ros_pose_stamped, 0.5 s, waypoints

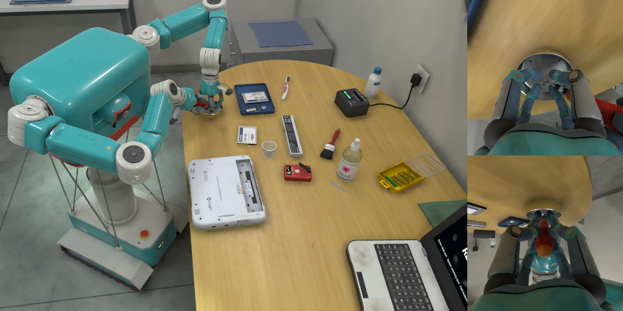R 318 219 833, 12 75 -65, -61 57 55, 17, tips 0 -16 122, 14 0 122, 0 14 122, -16 0 122. L 333 292 775, 0 0 -100, 58 -82 0, 22, tips 0 17 123, 18 0 123, 0 -18 123, -18 0 123. Base. Camera 921 -764 1674, -30 65 -69, 90 44 3
right_pose: {position: {x: 0.3182, y: 0.2189, z: 0.8329}, orientation: {x: -0.272, y: 0.867, z: 0.375, w: 0.185}}
right_gripper: {position: 0.0169}
right_thumb: {thumb_x: 0.0000, thumb_y: -0.0159, thumb_z: 0.1217}
right_index: {index_x: 0.0142, index_y: 0.0000, index_z: 0.1222}
right_middle: {middle_x: 0.0000, middle_y: 0.0144, middle_z: 0.1221}
right_ring: {ring_x: -0.0164, ring_y: 0.0000, ring_z: 0.1221}
left_pose: {position: {x: 0.3325, y: 0.2923, z: 0.7752}, orientation: {x: -0.953, y: -0.302, z: 0.001, w: 0.001}}
left_gripper: {position: 0.0217}
left_thumb: {thumb_x: 0.0000, thumb_y: 0.0175, thumb_z: 0.1232}
left_index: {index_x: 0.0176, index_y: 0.0000, index_z: 0.1232}
left_middle: {middle_x: 0.0000, middle_y: -0.0177, middle_z: 0.1231}
left_ring: {ring_x: -0.0175, ring_y: 0.0000, ring_z: 0.1233}
base: {forward: 0.0000, left: 0.0000, turn_left: 0.000}

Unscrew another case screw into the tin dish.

right_pose: {position: {x: 0.3194, y: 0.2254, z: 0.8276}, orientation: {x: -0.271, y: 0.867, z: 0.375, w: 0.186}}
right_gripper: {position: 0.0019}
right_thumb: {thumb_x: 0.0000, thumb_y: 0.0075, thumb_z: 0.1064}
right_index: {index_x: -0.0160, index_y: 0.0090, index_z: 0.1000}
right_middle: {middle_x: 0.0060, middle_y: -0.0206, middle_z: 0.0931}
right_ring: {ring_x: 0.0136, ring_y: 0.0100, ring_z: 0.1011}
left_pose: {position: {x: 0.3325, y: 0.2924, z: 0.7751}, orientation: {x: -0.953, y: -0.302, z: 0.001, w: 0.001}}
left_gripper: {position: 0.0161}
left_thumb: {thumb_x: 0.0000, thumb_y: 0.0135, thumb_z: 0.1232}
left_index: {index_x: 0.0136, index_y: 0.0000, index_z: 0.1232}
left_middle: {middle_x: 0.0000, middle_y: -0.0142, middle_z: 0.1231}
left_ring: {ring_x: -0.0135, ring_y: 0.0000, ring_z: 0.1233}
